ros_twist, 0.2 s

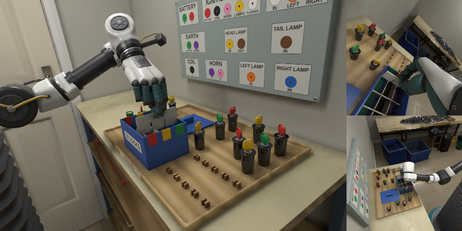R 531 -380 991, -3 -5 -100, 0 -100 5, 0, tips 15 40 124, 24 53 125, 7 52 125, -10 42 56, -22 42 50. Base. Camera 318 -825 1163, 47 81 -35, 84 -54 -11

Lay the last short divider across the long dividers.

twist: {linear: {x: -0.004, y: 0.001, z: -0.027}, angular: {x: 0.02, y: -0.03, z: 0.00}}
gripper: {position: 0.000}
thumb: {thumb_x: 0.000, thumb_y: 0.000, thumb_z: 0.000}
index: {index_x: 0.000, index_y: 0.000, index_z: 0.000}
middle: {middle_x: 0.000, middle_y: 0.000, middle_z: 0.000}
ring: {ring_x: 0.000, ring_y: 0.000, ring_z: 0.000}
little: {little_x: 0.000, little_y: 0.000, little_z: 0.000}
cmd_vel: {linear: {x: 0.000, y: 0.000}, angular: {z: 0.00}}
